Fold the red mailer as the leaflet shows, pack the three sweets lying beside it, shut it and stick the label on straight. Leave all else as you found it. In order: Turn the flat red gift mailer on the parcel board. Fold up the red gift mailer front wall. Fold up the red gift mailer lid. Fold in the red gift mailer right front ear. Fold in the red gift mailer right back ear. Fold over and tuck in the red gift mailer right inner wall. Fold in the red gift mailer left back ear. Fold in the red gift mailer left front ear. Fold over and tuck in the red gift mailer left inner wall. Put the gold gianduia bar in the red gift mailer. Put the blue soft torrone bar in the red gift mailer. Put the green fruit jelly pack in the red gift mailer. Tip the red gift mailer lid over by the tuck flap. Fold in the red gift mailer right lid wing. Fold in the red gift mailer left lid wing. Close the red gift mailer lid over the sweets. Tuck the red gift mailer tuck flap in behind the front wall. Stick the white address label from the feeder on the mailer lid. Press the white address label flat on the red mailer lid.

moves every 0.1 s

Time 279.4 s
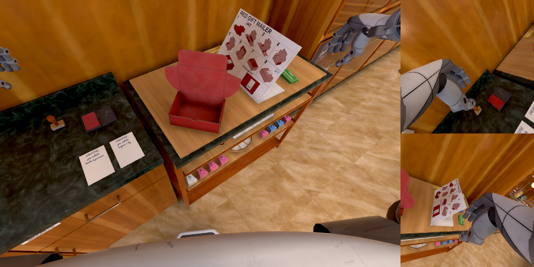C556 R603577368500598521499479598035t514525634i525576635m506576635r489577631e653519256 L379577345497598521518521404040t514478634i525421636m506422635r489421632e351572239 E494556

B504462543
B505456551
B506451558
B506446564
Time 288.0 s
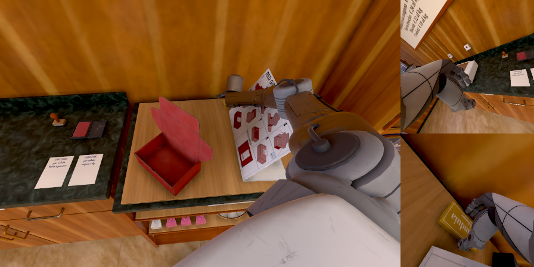C550 R554672455534594507490497599071t512508634i525595635m506596635r489596631e574586353 L338579263486598516565521427040t514478634i525421636m506422635r489421632e369575156 E464550

R501500498t501505500i500494500m500495500r500495500
Rt501505500i500495500m500495500r500495500
Rt501505500i500495500m500495500r500495500
Rt500500501i500499500m500495500r500495500
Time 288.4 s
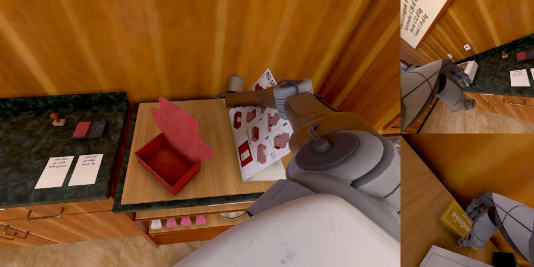C550 R554672455534594507490497599062t512512634i525590635m506589635r489589631e574586353 L338579263486598516565521427040t514478634i525421636m506422635r489421632e369575156 E464550

Rm500495500r500495500
Rt500502500m500501500r500496500
Rt501509499i500496500m500500499
Rt501515499i499493500m500498500
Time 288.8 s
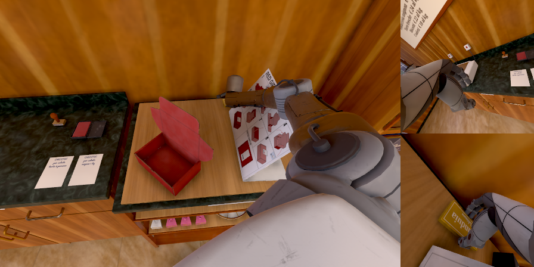C550 R554672455534594507490497599061t512513634i525590635m506589635r489585631e574586353 L338579263486598516565521427040t514478634i525421636m506422635r489421632e369575156 E464550

Rt501515499i499491500m500496500
Rt501514499
Rt501514498i499489499m500494499r500498500
Rt501514498
Rt500514498m500495499
Rt501515498
Rt501515498
Rt500515499
Rt500515499
Rt500515499
Rt500515498i500490499m500497500
Rt500515498
Rt500515498
Rt500515498
Rt500515498
R501495499t500515498
R501487499t500515498
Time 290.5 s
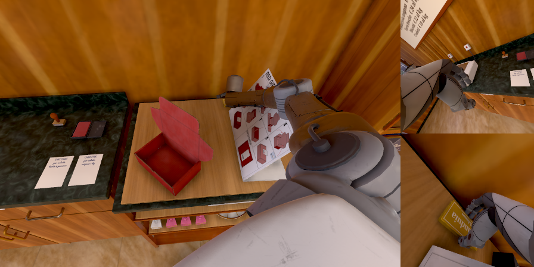C550 R554671455534594507490496599058t513514634i526589635m506587635r489583631e575586353 L338579263486598516565521427040t514478634i525421636m506422635r489421632e369575156 E464550

R500476500t500515498
R500467500t500514499
R501469499t500514499
R501483498t500514498i498489499
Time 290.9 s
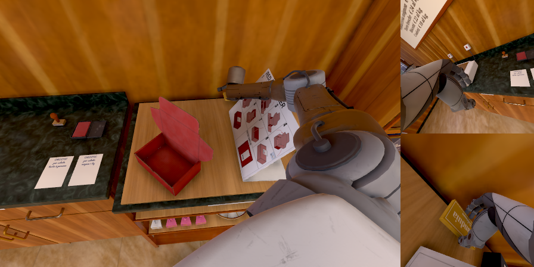C550 R555661455534594507490496599058t513514634i526590635m506586635r489583631e580579354 L338579263486598516565521427040t514478634i525421636m506422635r489421632e369575155 E464550

Rt500514498
Rt500514498
Rt500514498
Rt500514498
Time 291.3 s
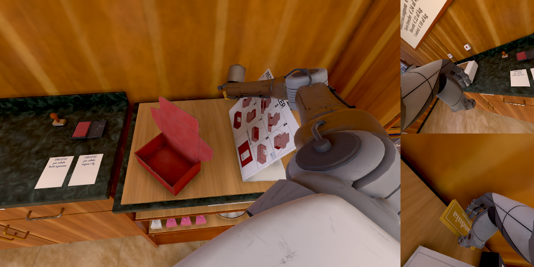C550 R554659455534594507490497599058t513514634i525590635m506586635r489583631e581578354 L338579263486598516565521427040t514478634i525421636m506422635r489421632e369575156 E464550

R498495498t500514499
R487479493501498501500t500514499e505486502
R475462488501496503500t500514499e512475502
R470453485501495504500t500514498e514473501
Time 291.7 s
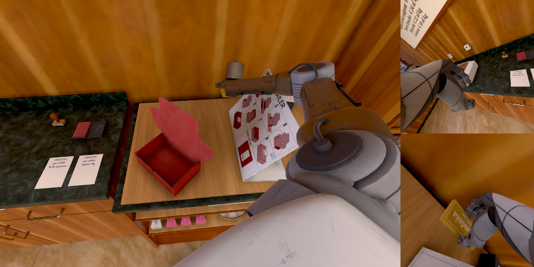C550 R549652453532594509487495599058t513514634i525590635m506586635r489583631e584573354 L338579262486598516565521427040t514478634i525421636m506422635r489421632e369575155 E464550

R469452484501494505500t500514498e513475500
R470452482501493505500t500514498e513475499
R473453480501493505500t499514498e514475497
R479454474501493506500t499514498e519474494
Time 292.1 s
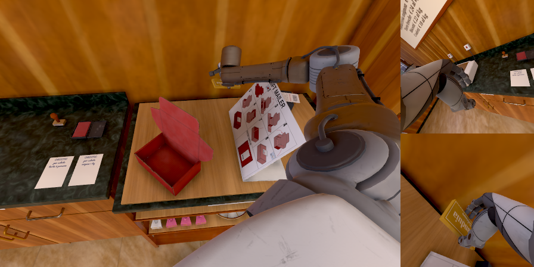C550 R536632446524596514478492597058t513514634i525590635m506586635r489583631e591561354 L338580263486598516565521427040t514478634i525421636m506422635r489421632e369575156 E464550

R485455468501492507500t499514498e523471491
R491456463500492507500t499514498
R496457459500492507500t499514499m501498500
R498459457500491507500t499514499
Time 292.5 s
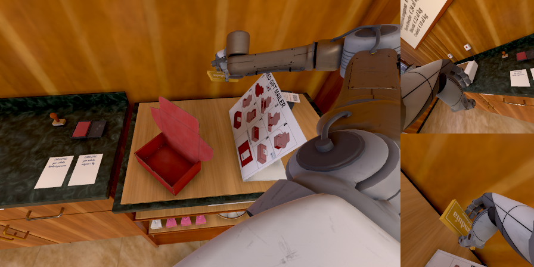C550 R530613432513598518468487594058t513514634i525590635m506586635r489583631e603547347 L338579263486598516565521427040t514478634i525421636m506422635r489421632e369574156 E464550

R499460456500491507500t499514498
R498460456499491507500t499514498
R497461456499491507500t499514498
R493461457499491507500t499514498
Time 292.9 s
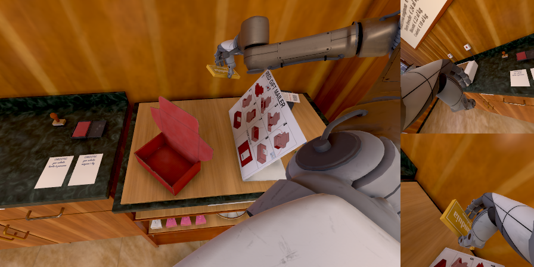C550 R529596414501598519457483589058t513514634i525590635m507586635r489583631e614531336 L338579263486598516565521427040t514478634i525421636m506422635r489421632e369574156 E464550

R489461458499492507500t499514498
R482462460499493506500t499514498
R478465465499494505500t499514498
R485478478t499514498
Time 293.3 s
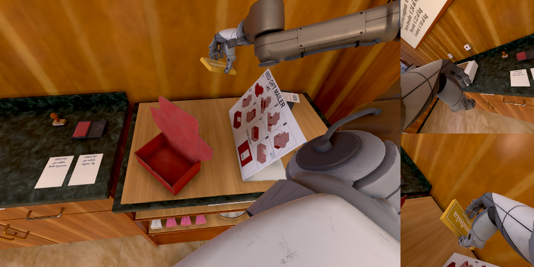C550 R521581398490598519450479584058t513514634i525590635m507586635r489583631e618520328 L338579263486598516565521427040t514478634i525421636m506422635r489421632e369574156 E464550

Rt499514498
Rt499514498
Rt499514498
Rt499514498
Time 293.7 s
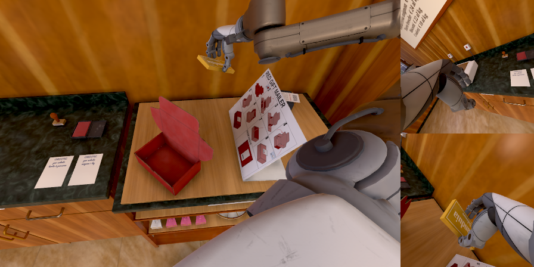C550 R520579396489598518450479584058t513514634i525590635m507586635r489583631e618520327 L338579263486598516565521427040t514478634i525421636m506422635r489421632e369574156 E464550

Rt499514498
Rt499514498 B498502498
R500499498t499514498 B491509493
Rt499514498 B481520486
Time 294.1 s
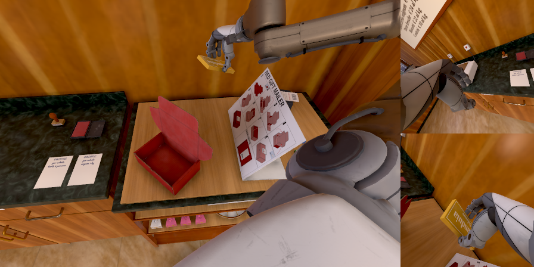C550 R520580395489598517450480584058t513514634i525590635m507586635r489583631e618519326 L338579262486598516565521427040t514478634i525421636m506422635r489421632e369574154 E464550

Rt499514498 B472530480
Rt499514498 B466537474
Rt499514499 B461543470
Rt499514499 B458545468
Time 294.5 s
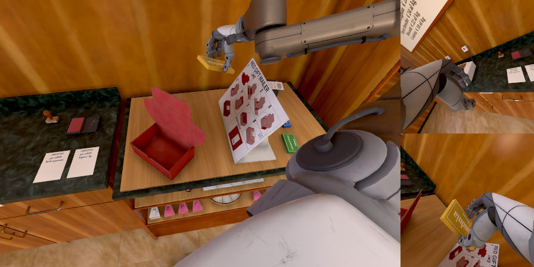C550 R520579395489598518449479584058t513514634i525590635m507586635r489583631e618519327 L338579262486598516565521427040t514478634i525421636m506422635r489421632e369574155 E464550

Rt499514498 B458545469
Rt499514498 B462541471
Rt499514498 B468536475
Rt499514498 B475528480
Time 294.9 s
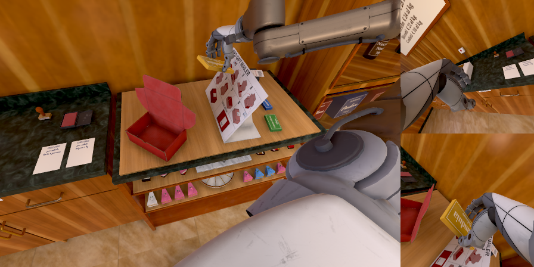C550 R519579396489598518450479584058t513514634i525590635m507586635r489583631e618520326 L337579263486598516565521427040t514478634i525421636m506422635r489421632e368574157 E464550

Rt499514498 B483518487
Rt499514498 B492508494
Rt499514498
Rt499514498
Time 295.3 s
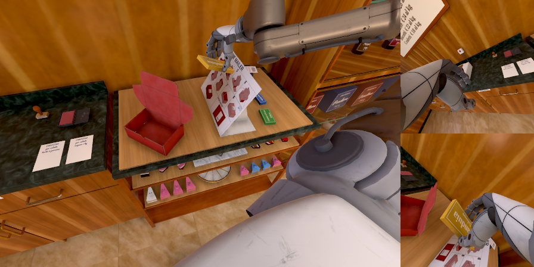C550 R520579397489598518450479584058t513514634i525590635m507586635r489583631e618520329 L338579264487598516565521427040t514478634i525421636m506422635r489421632e369574158 E464550

Rt499514498
Rt499514498
Rt499514498
Rt499514498
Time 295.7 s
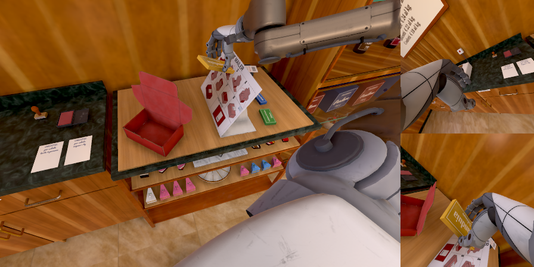C550 R520579395489598518449479584058t513514634i525590635m507586635r489583631e618519327 L338579263486598516565521427040t514478634i525421636m506422635r489421632e369574156 E464550

Rt499514499
Rt499514499
Rt499514498
R499500499t499514498
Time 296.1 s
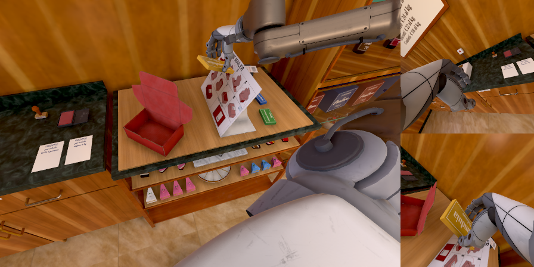C550 R519579396489598518450479584058t513514634i525590635m507586635r489583631e618520327 L337579263486598516565521427040t514478634i525421636m506422635r489421632e369574156 E464550

R480508498501504498500t499514498
R458517498501509496500t499514498
R444521500501511494500t499514498
R440521501501511493500t499514498e435559559
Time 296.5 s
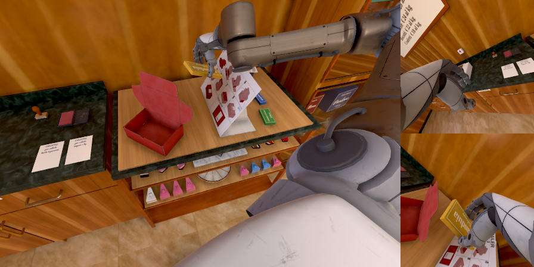C550 R505586396496598519458481589058t513514634i525590635m507586635r489583631e605538345 L337579263486598516565521427040t514478634i525421636m506422635r489421632e368574157 E464550

R439519498501512493500t499514498e423548550
R441515496501512494500t499514498
R441514494501512494500t499514498
R441512495501512493500t499514498
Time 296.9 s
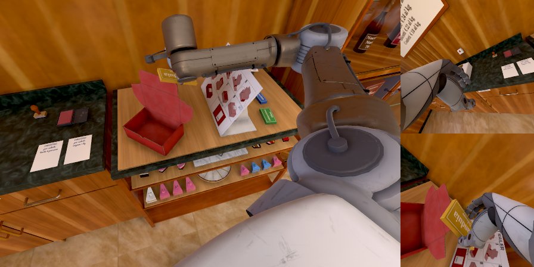C550 R481592395509598519472485595058t513514634i525590635m507586635r489583631e573554361 L338578263486598516565521427040t514478634i525421636m506422635r489421632e369573156 E464550

R441515496500512493500t499514498
R441516498499512493500t499514498e414513504
R442519498499513493500t499514499e416509496
R446523497499513493500t500511499i500493500m499494499r500497500
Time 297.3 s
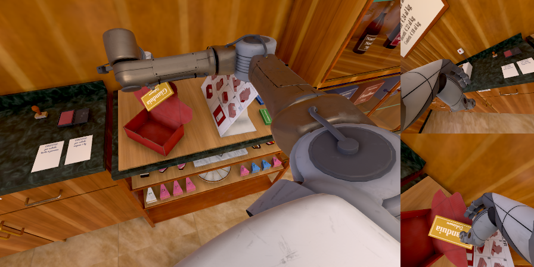C550 R456601395523596514489489599040t515526632i524580634m507585635r489583631e537561364 L338579263486598516565521427040t514478634i525421636m506422635r489421632e370574156 E464550

R457532495499514493500t500508499i500495500m499493499r500494500
R472533495499512494500t499495502i501501501m500499500r500498500
R489519497t499496502i501499501m500498501r500497500
R500505499501502500500t500498502i501497501m500496501r500495500
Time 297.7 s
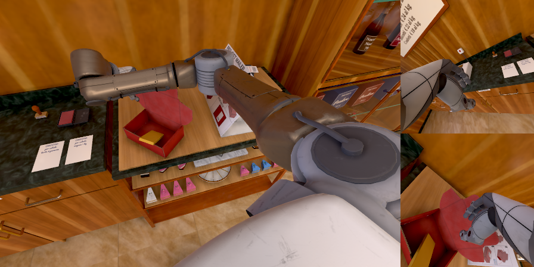C550 R443612393533594507504491599036t515526634i525578635m506580635r489579631e516567358 L338579263487598516565521427040t514478634i525421636m506422635r489421632e371574156 E464550

R504500500t500503500i500495500
Rt501504500i500494500m500495500r500495500
Rt501504500i500494500m500495500r500495500
Ri500494500m500495500r500495500
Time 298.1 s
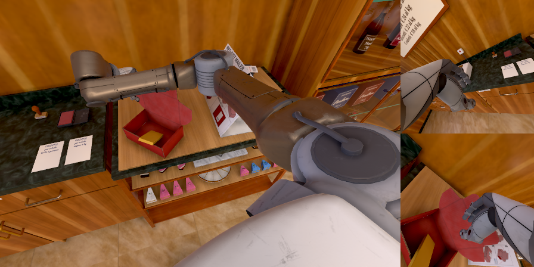C550 R443612393532594508505490599025t515531634i525570636m506573636r489572631e515567358 L338579263486598516565521427040t514478634i525421636m506422635r489421632e370574156 E464550

Rt501503500i500494500m500494500r500495500
Rt501503500i500494500m500494500r500495500
Rt501504500i500494500m500494500r500495500
Rt501504500i500493499m500494499r500495500
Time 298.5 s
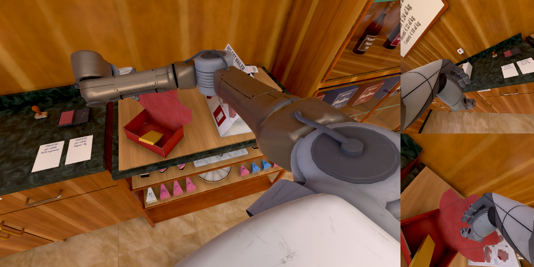C550 R443612393533594508505490599014t516534634i525563636m506566636r489565631e515567358 L338579263487598516565521427040t514478634i525421636m506422635r489421632e370574156 E464550

Rt501504500i500493499m500494499r500495500
Rt501504500i500494500m500495500r500495500
Rt501504500m500496500r500495500
Rt501504500m500496500r500495500
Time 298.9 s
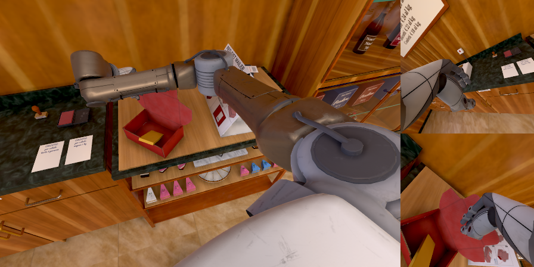C550 R443612393533594508505490599002t517539634i525555636m506559635r489559631e515567358 L338579263487598516565521427040t514478634i525421636m506422635r489421632e370574156 E464550

R503501499500498501500t500499500i500507500m500503500r500504500
R505510495500488504500t499495500i500512500m500508500r500509500
R507518491501478507500t499491500i500514500m500511500r500512500
R510522489500474508500t498490500i500512500m500511500r500511500
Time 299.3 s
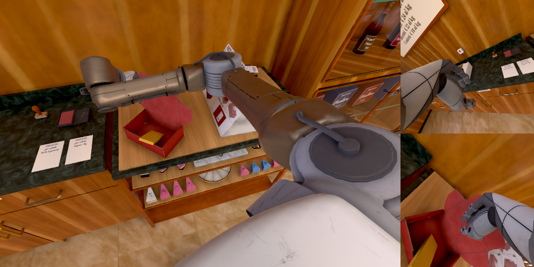C550 R444617391526596514488489599013t516536634i525566636m506565635r489566631e524570360 L338579263487598516565521427040t514478634i525421636m506422635r489421632e370574156 E464550

R510522489499473508500t498489500i500511500m500511500r500511500
R508523489498473509500t498489500i500510500m500511500r500511500e546508504
R507523489498473509500t498489500i500511500m500511500r500511500e546507502
R508523489497473508500t498489500i500511500m500511500r500511500e545508499
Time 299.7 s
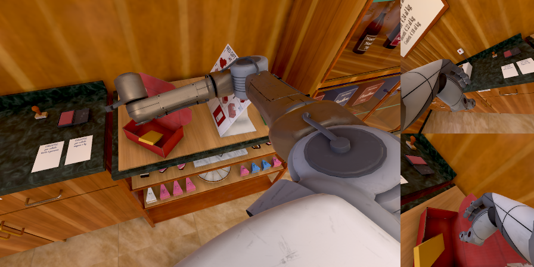C550 R445625388510598519457487589038t514524634i525578636m506578635r489578631e543574362 L338579263487598516565521427040t514478634i525421636m506422635r489421632e370574156 E464550

R508523490496473508500t498489500i500511500m500511500r500511500e543508497
R508523491495473508500t498489500i500510500m500510501r500511500e539505496
R509524491494473508500t498489500i500510500m500510501r500511500e535503496
R508523491494473507500t498489500i500510500m500510500r500510500e528500496
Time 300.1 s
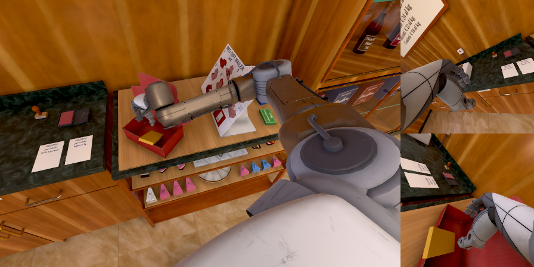C550 R447637383491599512424486563069t512508634i525594636m506594636r489595631e560576361 L338579263487598516565521427040t514478634i525421636m506422635r489421632e370574156 E464550

R508524491493472507500t498490499i500510499m500510499r500510500e520496498
R508527490492473506500e510491501
R507527490493476505500i500503500e499486504
R505516494496485504500t500499500e496490503
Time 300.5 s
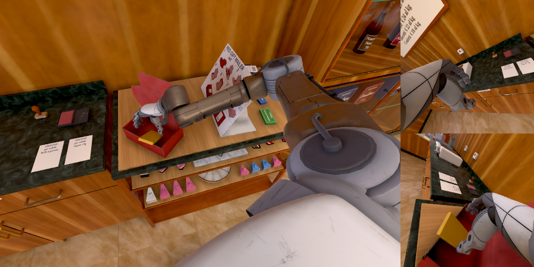C550 R449648378482598497406484531089t510499634i525603635m506603635r489604632e565572361 L338579263486598516565521427040t514478634i525421636m506422635r489421632e369574156 E464550

hold
hold
hold
hold
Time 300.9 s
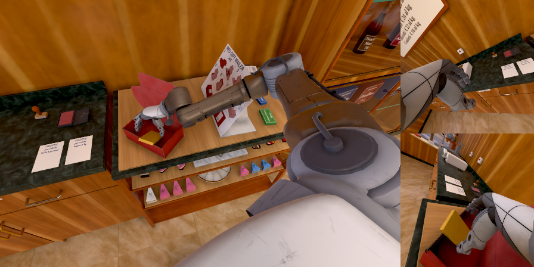C550 R450650377480598495405482526089t510498634i525603636m506603635r489604632e565572361 L338579263487598516565521427040t514478634i525421636m506422635r489421632e370574156 E464550

hold
R501507502t500503500i500498500m500497500r500499500
R501514503t501505500i500495500m500494500r500496500
R501516503t501505500
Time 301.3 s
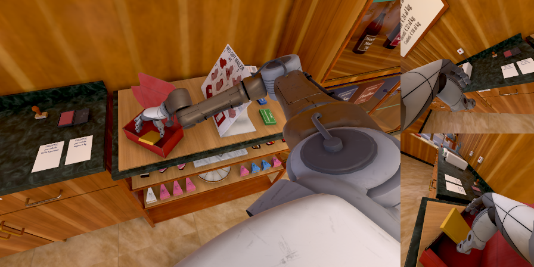C550 R450653378480598495405482527083t511501634i525601636m506600635r489603631e564574361 L338579263487598516565521427040t514478634i525421636m506422635r489421632e370574156 E464550

R500514503i500499500m500499500r500495500
R500513501t500508500i499496500m500498500
R500512500t500501500i500499500m500499500
R500512500t500499500i500499500
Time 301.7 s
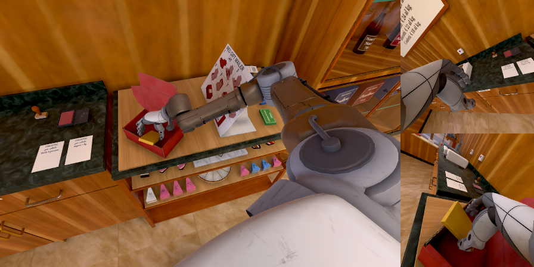C550 R449659379480598495405482527073t512507634i525597636m506597635r489598631e562578360 L338579263486598516565521427040t514478634i525421636m506422635r489421632e370574156 E464550

R499511499
R500507500
hold
R501499499
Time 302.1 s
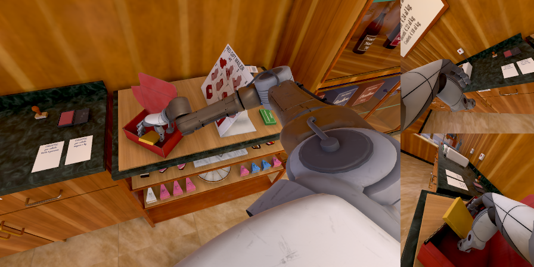C550 R449662379480598495405482527076t511505634i525597636m506597635r489598631e561580359 L338579263487598516565521427040t514478634i525421636m506422635r489421632e370574156 E464550

hold
Rt500502500i500499500m500498500r500499500
Rt501505500i500495500m500495500r500495500
Rt501505500m500495500
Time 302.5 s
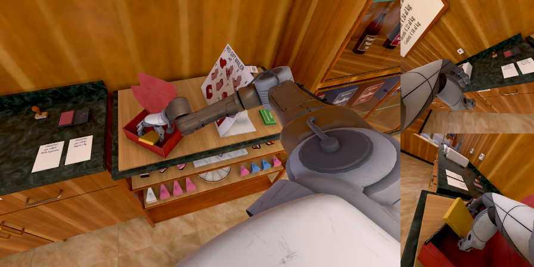C550 R449662379480598495405482527072t511507634i525596636m506595635r489596631e561581359 L338579263486598516565521427040t514478634i525421636m506422635r489421632e370574156 E464550

Rt501505500i500495500m500495500r500495500
Rt500501500i500495500m500495500r500495500
Ri500495500m500495500r500495500
Rt500499500i500495500m500495500r500495500
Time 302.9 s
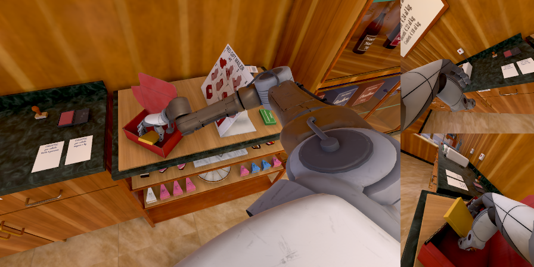C550 R449662379480598495405482527063t512509634i525588636m506589635r489589631e561581359 L338579263487598516565521427040t514478634i525421636m506422635r489421632e370574156 E464550

Ri500495500m500501500r500495500
Ri500495500r500495500
Rt500504500i500499500m500499500r499496500
Rt501510500i500498500m500496500r500499500
Rt501516499i499495499m500495499r500499500
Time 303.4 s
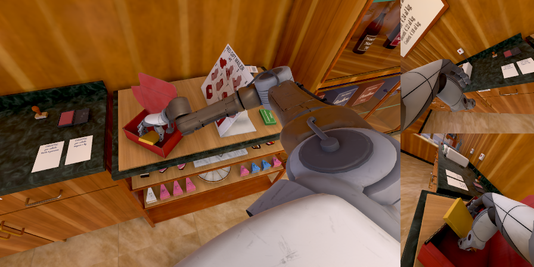C550 R449662379480598495405482527061t512509634i525586636m506587635r489585632e561581359 L338579263487598516565521427040t514478634i525421636m506422635r489421632e370574156 E464550

Rt501515499i499494499r500498500
Rt501515499i499492499m500495499
Rt501515499r500497499
Rt501514499
Rt500515499m500495500
Rt500515499r500498500
Rt500515499
Rt500515499
Rt500515499
Rt500515499
Rt500515499
Rt500515499
Rt500515499
Rt500515499
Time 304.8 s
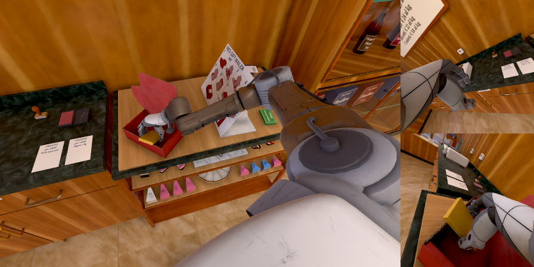C550 R449662379480598495405482527060t512510634i525585635m506587635r488585631e561581359 L338579263487598516565521427040t514478634i525421636m506422635r489421632e370574156 E464550

R502495501500502500500t500515499
R502492502500504500500t500515499
R502492501500509499500t499515499
R501494501500514498500t499515499m500495499
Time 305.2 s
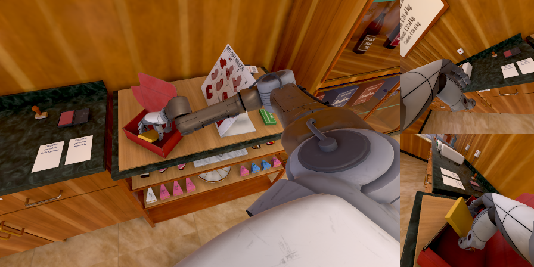C550 R449660380481598497408484536060t512510634i525585635m506587636r489584631e563582358 L338579263487598516565521427040t514478634i525421636m506422635r489421632e370574156 E464550

R501495502500517498500t499515499
R500496503500518498500t499515499r501499500
R500497502500518498500t499515499
R500498502500518498500t499515499e493516494
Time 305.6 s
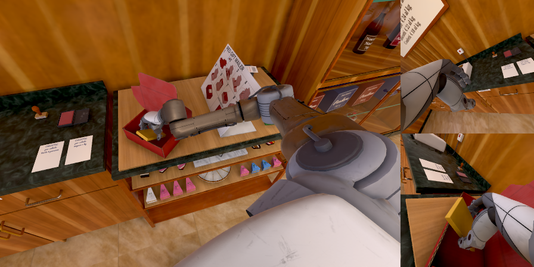C550 R449659381484599501420487559060t512510634i525585635m506587636r489584631e563591354 L338579263487598516565521427040t514478634i525421636m506422635r489421632e370574156 E464550

R501498503501518498500t499515499
R501498502501518498500t499515499
R500498502500518498500t499515499
R500500502500518497500t499515499
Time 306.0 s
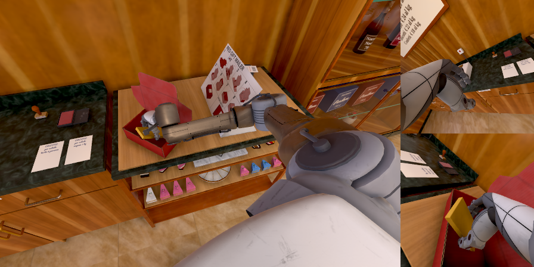C550 R449658383488599505439489578060t512510634i525585635m506587636r489584631e560597352 L338579263486598516565521427040t514478634i525421636m506422635r489421632e369574156 E464550

R500500502500518496500t499515499
R499500502500517496500t499515499e478507497
R499501502500517497500t499515499
R500501503500518497500t499515499
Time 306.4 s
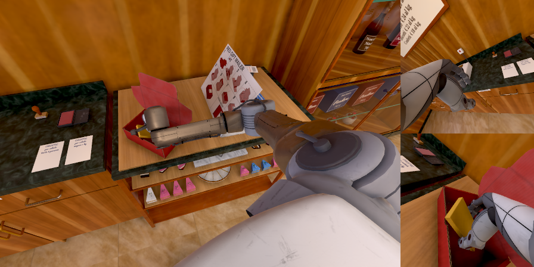C550 R449659385494600506461492592060t512510634i525585635m506587636r489584631e552601350 L338579263487598516565521427040t514478634i525421636m506422635r489421632e370574156 E464550

R500501503500518496500t499515499
R500502503500517495500t499515499e473504497
R500503503499517496500t499515499
R500503503499518496500t498515499
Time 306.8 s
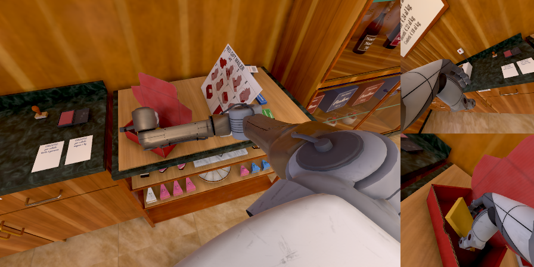C550 R449660386501600506483494598060t512510634i525585635m506587636r489584631e542604348 L338579263486598516565521427040t514478634i525421636m506422635r489421632e370574156 E464550

R500504503498518496500t498515499
R500503504498517496500t498515499
R500504504498517495500t498515499
R500505503498517495500t498515499
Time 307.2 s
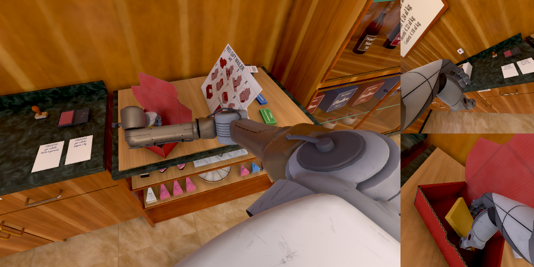C550 R449663388509600501513498599060t512510634i525585635m506587636r489584631e531606345 L338579263486598516565521427040t514478634i525421636m506422635r489421632e370574156 E464550

R501505504498517496500t498515499e470497494
R501505504498516496500t498515499
R501503502499510497500t498515499
Rt498515499
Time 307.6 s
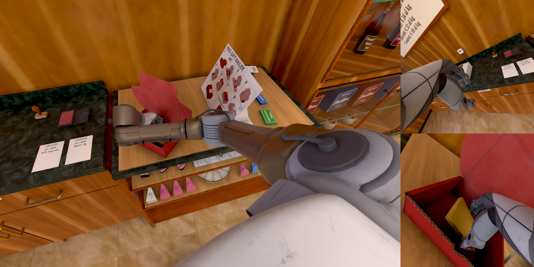C550 R449665389514599496531500595060t512510634i525585635m506587636r489584631e521605342 L338579263487598516565521427040t514478634i525421636m506422635r489421632e370574156 E464550

Rt498515499
Rt498515499
Rt498515499
Rt498515499
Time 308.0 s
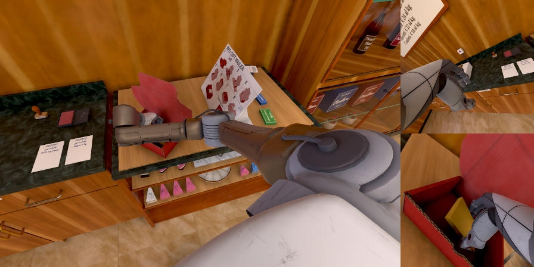C550 R449665389514599496530499595060t512510634i525585635m506587636r489584631e520605342 L338579263486598516565521427040t514478634i525421636m506422635r489421632e370574156 E464550

R501500500500500501500t498515499
R501503500t498515499
R501506500500500502500t498515499
R500506500501500502500t498515499
